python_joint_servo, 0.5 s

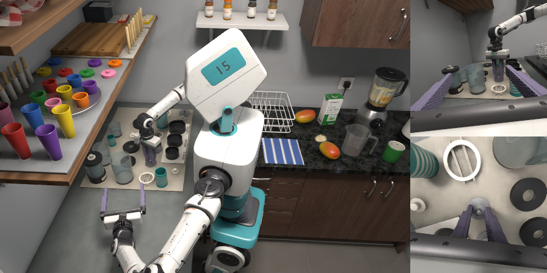R joints 91 33 -106 95 -91 74 -17, 476 -150 32, 0 0 -100, 98 -20 1, 30. L joints 88 83 -126 118 -146 -39 -151, 422 172 188, 47 -88 0, -88 -47 0, 128. Torso joints 397. Base. Camera -104 815 1105, 22 -74 -64, -96 -29 1
right.servo_j([1.591, 0.578, -1.855, 1.656, -1.583, 1.298, -0.291])
right.gripper.move(0.030)
left.servo_j([1.537, 1.454, -2.204, 2.057, -2.548, -0.675, -2.637])
left.gripper.move(0.128)
torso.move(0.397)
base.move(0.000, 0.000, 0.000)

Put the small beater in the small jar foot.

right.servo_j([1.592, 0.579, -1.854, 1.657, -1.583, 1.298, -0.302])
right.gripper.move(0.009)
